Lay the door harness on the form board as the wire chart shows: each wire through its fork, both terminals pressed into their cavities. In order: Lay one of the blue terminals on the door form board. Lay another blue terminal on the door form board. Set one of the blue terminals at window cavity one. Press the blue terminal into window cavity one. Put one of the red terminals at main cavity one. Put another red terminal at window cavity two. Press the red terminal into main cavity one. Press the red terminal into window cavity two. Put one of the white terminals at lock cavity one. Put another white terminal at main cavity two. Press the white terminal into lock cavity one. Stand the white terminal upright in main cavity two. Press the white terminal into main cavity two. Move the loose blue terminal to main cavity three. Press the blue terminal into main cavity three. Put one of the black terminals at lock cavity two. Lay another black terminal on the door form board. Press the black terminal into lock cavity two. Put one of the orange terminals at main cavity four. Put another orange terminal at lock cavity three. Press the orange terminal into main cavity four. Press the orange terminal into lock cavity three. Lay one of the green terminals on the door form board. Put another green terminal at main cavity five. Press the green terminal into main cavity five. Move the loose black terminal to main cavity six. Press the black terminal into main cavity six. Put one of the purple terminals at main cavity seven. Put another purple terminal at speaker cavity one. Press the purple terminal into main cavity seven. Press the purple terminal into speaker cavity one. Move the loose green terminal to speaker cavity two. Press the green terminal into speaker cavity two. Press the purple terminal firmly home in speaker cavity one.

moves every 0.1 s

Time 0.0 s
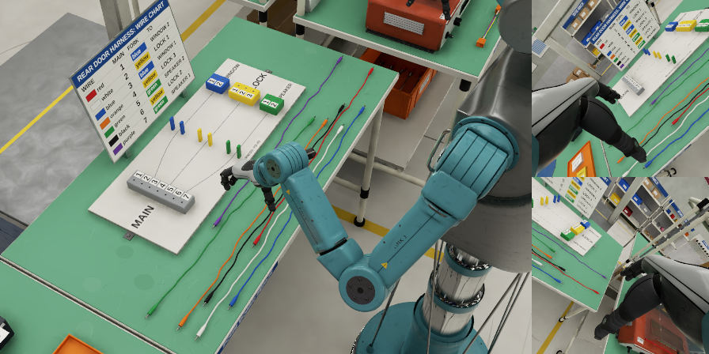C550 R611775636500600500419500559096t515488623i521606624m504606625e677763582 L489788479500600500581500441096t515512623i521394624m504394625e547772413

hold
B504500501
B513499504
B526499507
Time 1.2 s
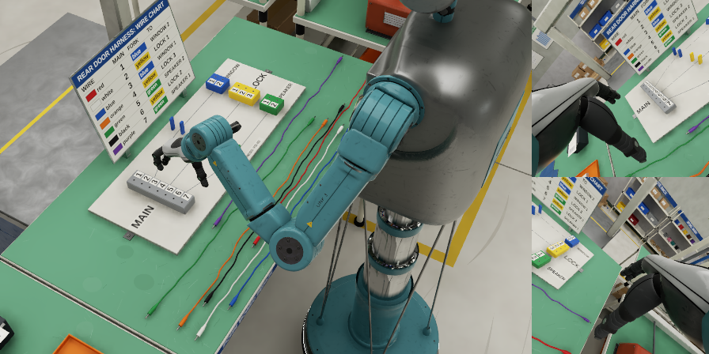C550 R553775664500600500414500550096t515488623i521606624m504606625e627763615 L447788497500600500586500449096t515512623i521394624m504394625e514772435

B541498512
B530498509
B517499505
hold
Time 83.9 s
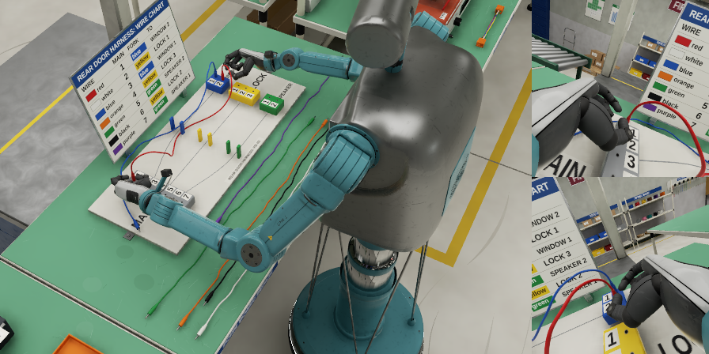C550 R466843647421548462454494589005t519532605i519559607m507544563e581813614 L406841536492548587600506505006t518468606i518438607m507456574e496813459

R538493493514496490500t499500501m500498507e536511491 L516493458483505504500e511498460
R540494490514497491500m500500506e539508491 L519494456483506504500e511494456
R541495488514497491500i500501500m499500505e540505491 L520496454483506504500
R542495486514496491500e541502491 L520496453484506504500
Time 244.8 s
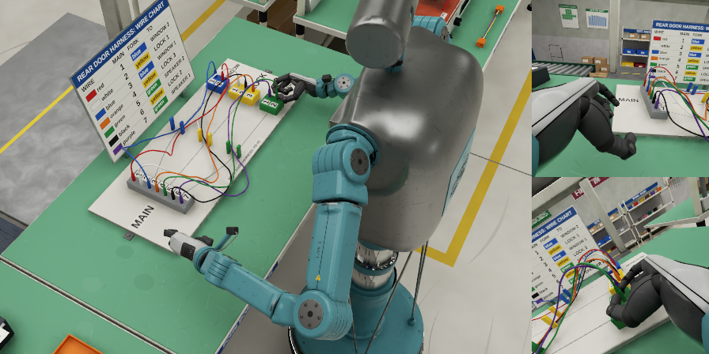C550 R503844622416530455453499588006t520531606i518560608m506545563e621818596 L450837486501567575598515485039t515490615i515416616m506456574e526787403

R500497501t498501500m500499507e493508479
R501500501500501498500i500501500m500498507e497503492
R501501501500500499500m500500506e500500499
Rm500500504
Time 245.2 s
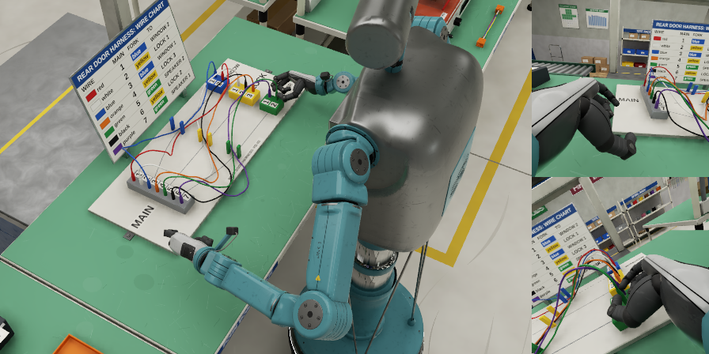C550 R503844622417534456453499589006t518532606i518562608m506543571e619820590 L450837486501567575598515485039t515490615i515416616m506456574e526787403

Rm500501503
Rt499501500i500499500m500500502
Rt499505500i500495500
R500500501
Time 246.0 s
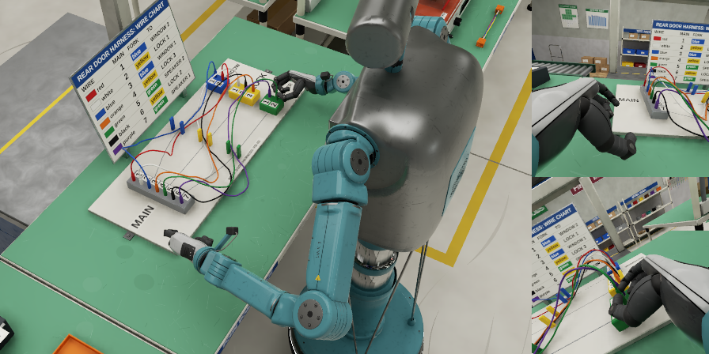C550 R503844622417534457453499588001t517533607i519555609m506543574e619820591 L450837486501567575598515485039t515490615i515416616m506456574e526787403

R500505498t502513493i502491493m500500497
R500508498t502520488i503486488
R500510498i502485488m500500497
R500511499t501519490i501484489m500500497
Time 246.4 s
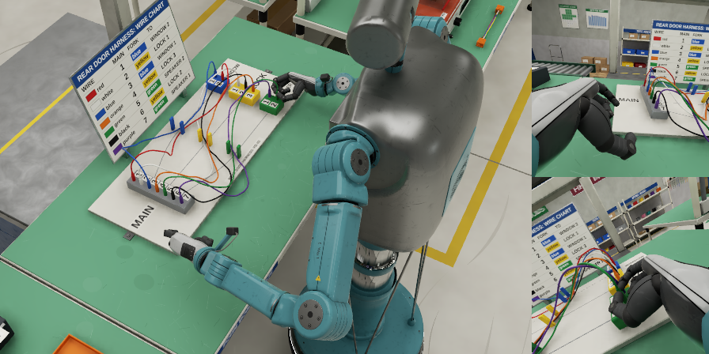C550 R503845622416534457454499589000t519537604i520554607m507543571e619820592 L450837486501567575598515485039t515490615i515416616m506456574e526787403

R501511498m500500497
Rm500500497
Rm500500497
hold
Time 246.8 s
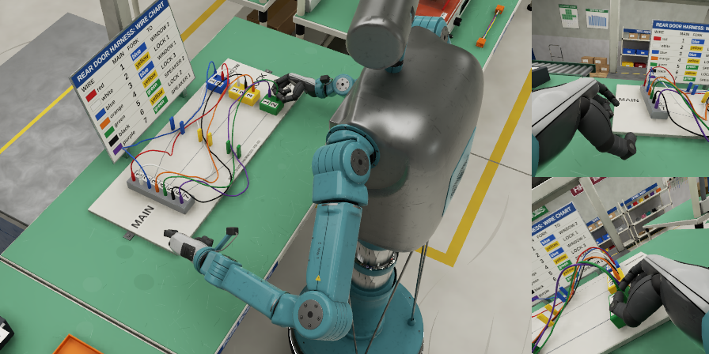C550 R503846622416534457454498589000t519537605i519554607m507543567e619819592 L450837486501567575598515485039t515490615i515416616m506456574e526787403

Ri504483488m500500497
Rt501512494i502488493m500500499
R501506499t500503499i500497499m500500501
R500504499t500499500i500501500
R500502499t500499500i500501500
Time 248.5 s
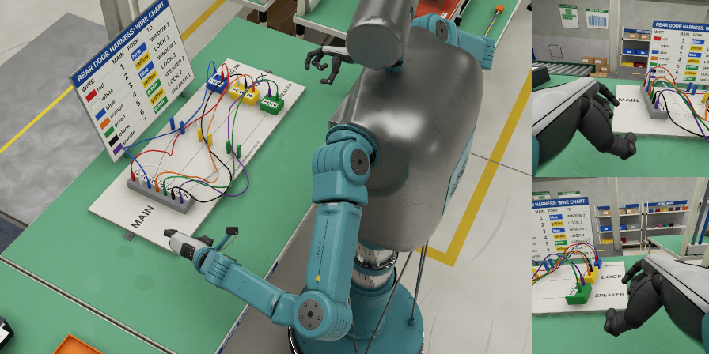C550 R534837637437567460436485575037t514511614i515583615m507543574e645794610 L450837486501567575598515485039t515490615i515416616m506456574e526787403

Rt500498501
Rt501500499i500499498
R495502497497503502500t502508491i501493491
R488503492494508505500t502513492i501488492
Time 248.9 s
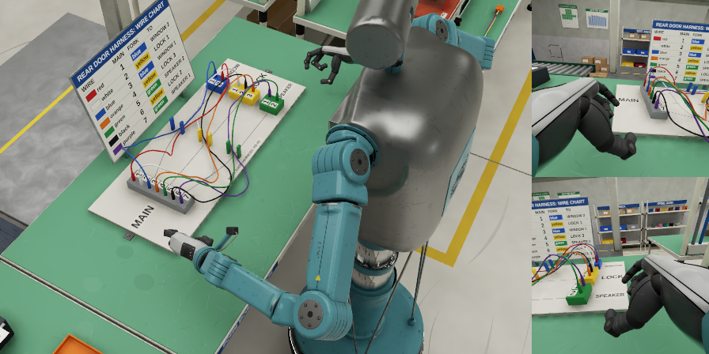C550 R534837637436566460437485576035t516512612i515581613m507543574e644795610 L450837486501567575598515485039t515490615i515416616m506456574e526787403

R484504489493511507500t501511494i501489495
R484504489492511508500t501509498i501491499
R484504490492511508500t501508499
R484504490492511507500t501506500i501495500
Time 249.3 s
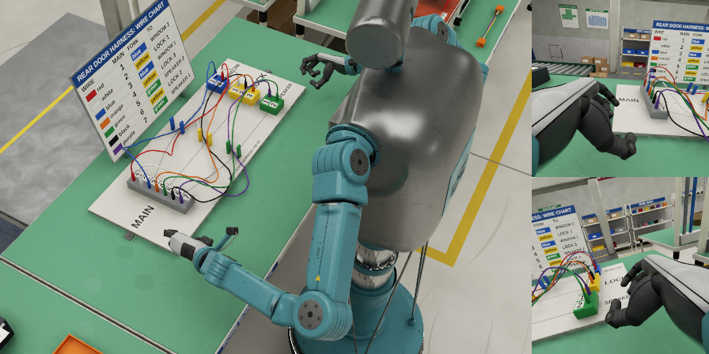C550 R526839633424554464451489587016t517525606i517568608m507543574e639808596 L450837486501567575598515485039t515490615i515416616m506456574e526787403

R484504489493511507500t500497500i501497499
R485504489493510507500i500499500
R485504490493510507500t500501500i500499500
R485504491494509506500t500503500
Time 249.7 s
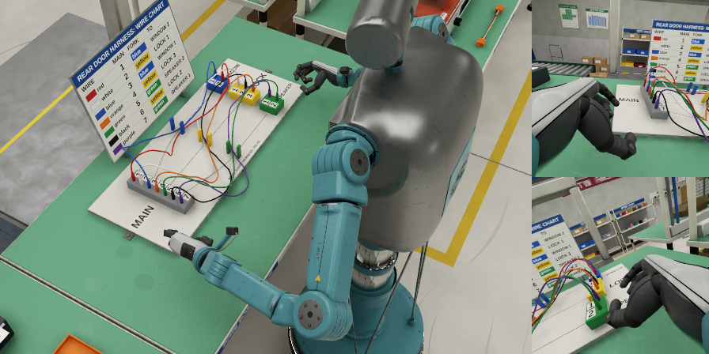C550 R519840628414542471466494594015t517524607i517566608m507543574e629818579 L450837486501567575598515485039t515490615i515416616m506456574e526787403

R484504491495507505500t500504500e480510476
R484504492496506504500t500505498i501494498m500500499e481507482
R483504493497505503500t500499500i500499500m499500500e480507484
R483505494498503501500t500499500i499501500e479507486
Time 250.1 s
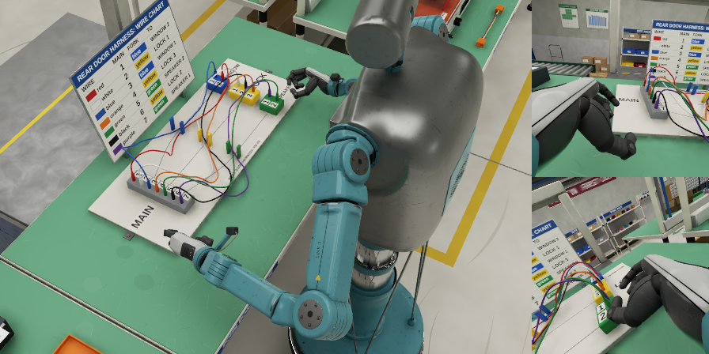C550 R512841625409535477475498597008t517529606i518562607m506543573e621821570 L450837486501567575598515485039t515490615i515416616m506456574e526787403

R483504495t500499501i499503501
R483504496499500500500
R484503498
R485502499t500501500i500499500
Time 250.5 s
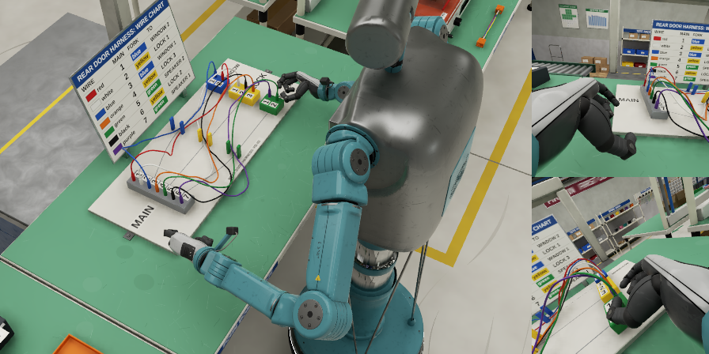C550 R505843624409534477476500597011t517528607i517565608m506543574e613824568 L450837486501567575598515485039t515490615i515416616m506456574e526787403

R487502500
R488501502t501506498i501494498m501500499
R490502504t500503500i500497500m500501501
R491501505t501504498i501496498m500501500
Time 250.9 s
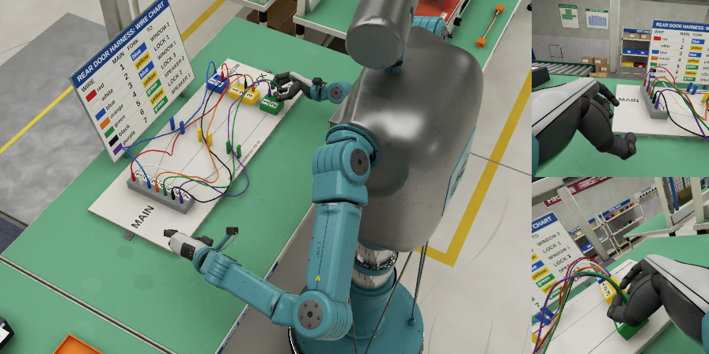C550 R500843624409534477476500597006t518532606i518561607m506543573e608825568 L450837486501567575598515485039t515490615i515416616m506456574e526787403

R492502505t501510496i502492496m500500497
R493501504t501513494i502488494
R495501503t499497502i499503502m501500500
Rt499494503i498506504m500500502
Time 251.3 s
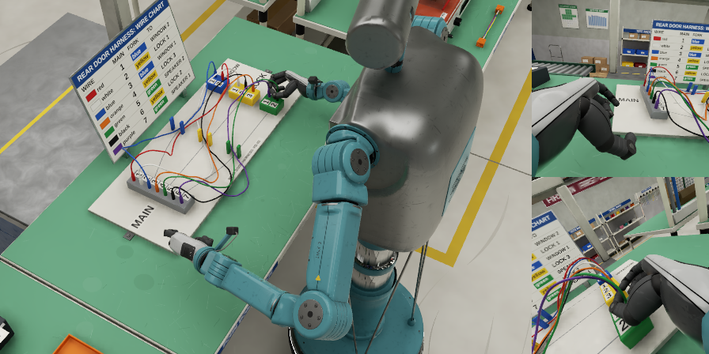C550 R498844626409534477476500597000t518537604i519556605m506543571e605825570 L450837486501567575598515485039t515490615i515416616m506456574e526787403

Rt499493504i498507504
Ri500502501m499500502
Rt500499501
Rt500501499m500500501
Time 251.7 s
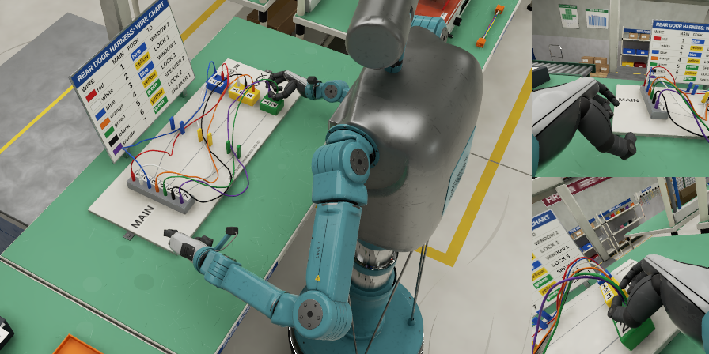C550 R497844626409534477476500597007t517531607i518562608m506543574e604825570 L450837486501567575598515485039t515490615i515416616m506456574e526787403

Rt500502499i500498500
R501501500t500505499i500495500
R502502500i500495500
Ri500494500
Rt500497500i501494500
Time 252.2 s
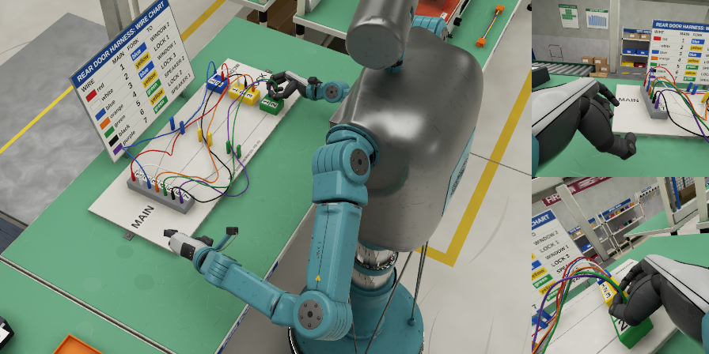C550 R497844626409534477476500597000t518535606i518557608m506543574e605825570 L450837486501567575598515485039t515490615i515416616m506456574e526787403

R500501500t500498500i500499499
R500503500t501506497i502494496m500500499
R500505499t501514493i502489492m500500497
R499506499t502518489i503485489
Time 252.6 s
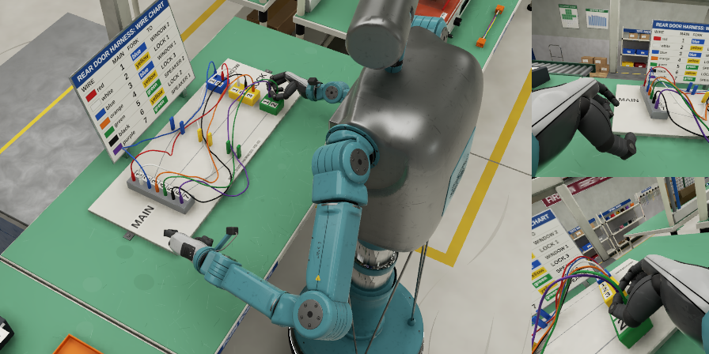C550 R497845626409534477476499597000t518536606i520555607m506543573e605825570 L450837486501567575598515485039t515490615i515416616m506456574e526787403

R499508499t502518489i502484488m500500497
R500510499m500500497
Rt502516490m500500497
R502509499i503484489m500500497
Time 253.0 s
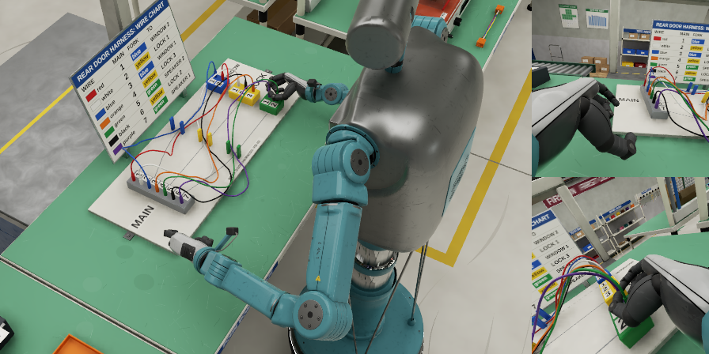C550 R497846626408534478476499597000t520537605i519555607m506543569e605825571 L450837486501567575598515485039t515490615i515416616m506456574e526787403

Rm500500497
hold
Rt500516491m500500497
hold
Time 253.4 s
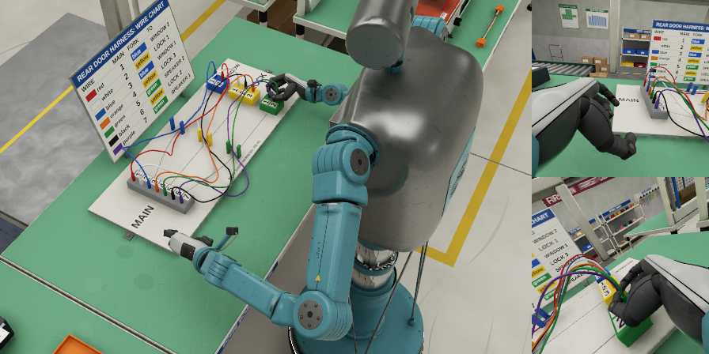C550 R497846626409534478476499597000t520537605i519555607m506543566e605825571 L450837486501567575598515485039t515490615i515416616m506456574e526787403

Rt500513494i503486491
Rt500505498i501494497m500500501
R501504499t500499500i501500500
R500503499t500499500i500501500
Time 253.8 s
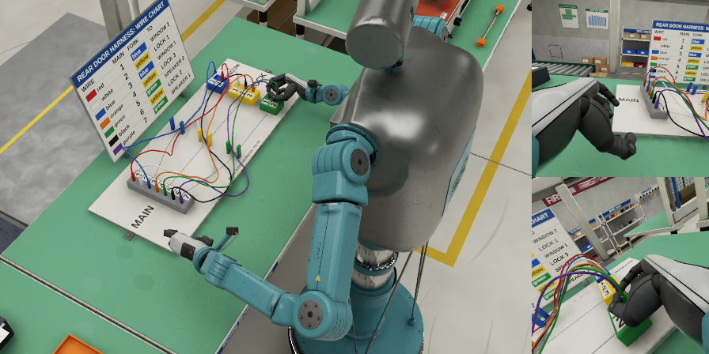C550 R497847626409534478476499597000t520536605i519555608m506543565e606825571 L450837486501567575598515485039t515490615i515416616m506456574e526787403

R499501499t500498500i500502500
R499499500t500497501i499502499
R499498500t500495500i499506499m500500501
R501495500t499493500i499509499m500500505
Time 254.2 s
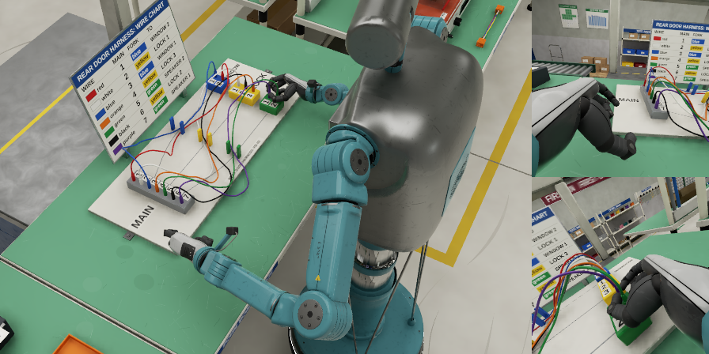C550 R497847626409535477476500597004t520532605i518559607m506543566e605825571 L450837486501567575598515485039t515490615i515416616m506456574e526787403

R503492499t498496500i499506500m500500506
R506492498t498499501m500500506
R508494496i500500501m500500504
R509496495
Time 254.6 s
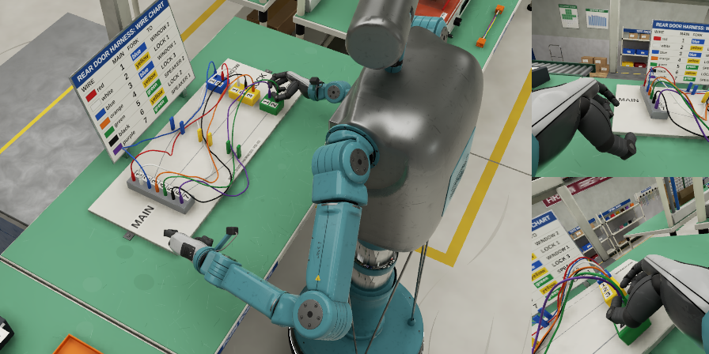C550 R499844625409535477476500597011t518529606i518565607m506543573e607825569 L450837486501567575598515485039t515490615i515416616m506456574e526787403

R511498495
R514499497
R516498499
R519497502501500500500
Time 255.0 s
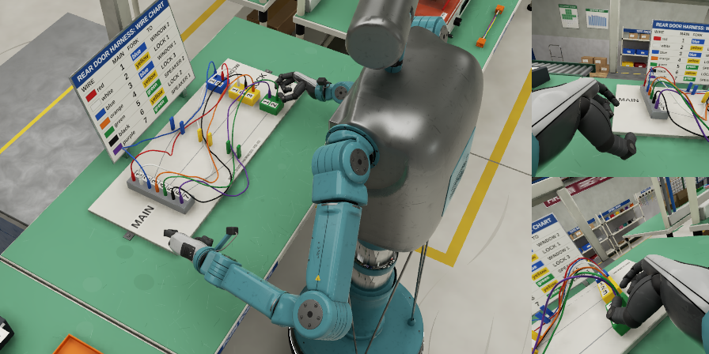C550 R505843623409535477476500597010t518529606i518565608m506543574e612824567 L450837486501567575598515485039t515490615i515416616m506456574e526787403

R522495505501499499500t500498500i500502500
R525495508502496498500t499492500i499508500m500500501
R526494510504494497500t499491501i499509499
R525494512506492495500t499493501i499507500
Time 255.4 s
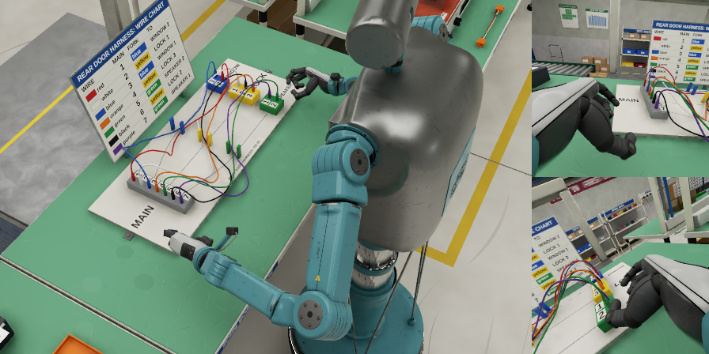C550 R515841626411538475471497596020t517522606i517572608m506543574e624820575 L450837486501567575598515485039t515490615i515416616m506456574e526787403

R522494512507490493500t500499500i500501500
R519495512508489493500t499495500i499505500
R518495511508489493500t498490507i498510508
R517496511507489493500i499508508
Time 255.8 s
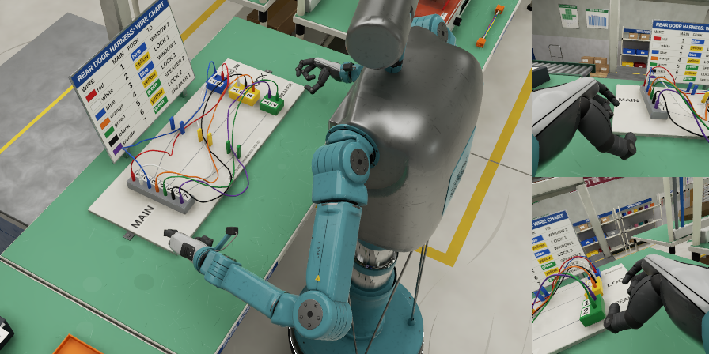C550 R524839631420550467457490590030t516516609i516579610m506543574e637810593 L450837486501567575598515485039t515490615i515416616m506456574e526787403

R515496510507490493500i499506506
R514497509507490493500t500498503
R513497509507491494500t500499502i500501501
R513497509506491494500
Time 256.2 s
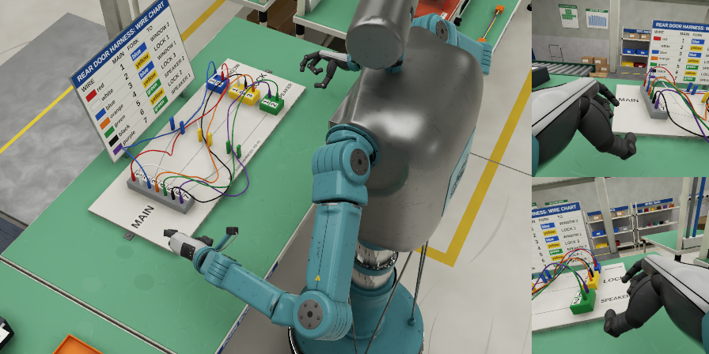C550 R531838635430561462443486581039t515510615i515585616m506543574e644795610 L450837486501567575598515485039t515490615i515416616m506456574e526787403

R512497508506491494500
R507498505504494496500
hold
hold
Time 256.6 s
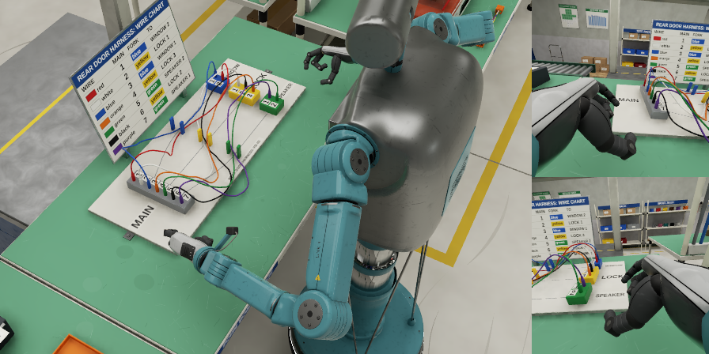C550 R534837637437567460436485575040t515509616i515584616m506543574e644782622 L450837486501567575598515485039t515490615i515416616m506456574e526787403

hold
hold
hold
hold
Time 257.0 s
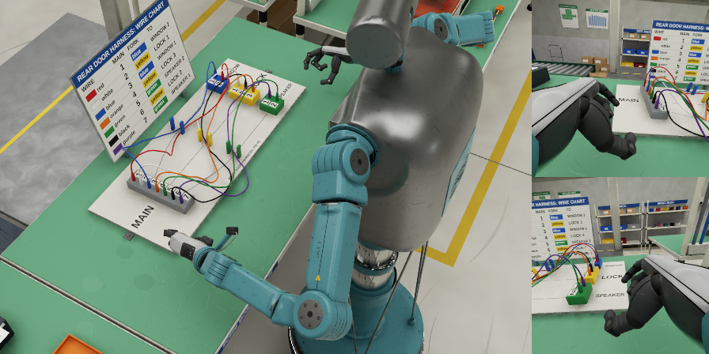C550 R534837637437567460436485575040t515509616i515584616m506543574e644782622 L450837486501567575598515485039t515490615i515416616m506456574e526787403

hold
hold
hold
hold
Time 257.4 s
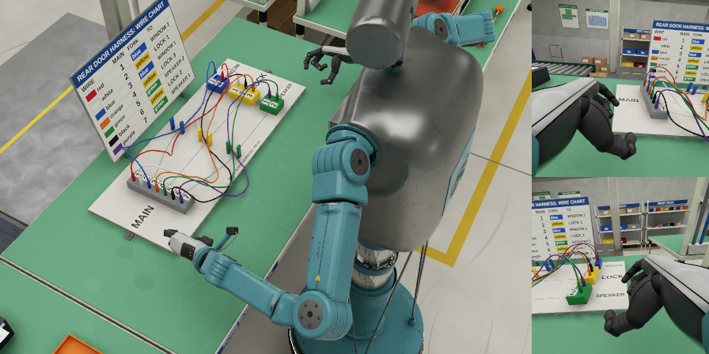C550 R534837637437567460436485575040t515509616i515584616m506543574e644782622 L450837486501567575598515485039t515490615i515416616m506456574e526787403

done
